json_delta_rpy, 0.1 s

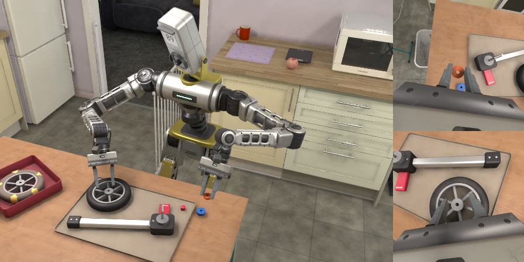R 547 -125 79, 47 38 -79, 63 -78 0, 49. L 504 289 168, 59 -2 -81, -3 -100 0, 28. Base. Camera 1440 645 1118, -76 -33 -56, -42 91 4

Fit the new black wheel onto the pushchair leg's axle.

{"right": {"position": {"x": -0.6, "y": 0.7, "z": -0.1}}, "left": {"grip": 0.16}}
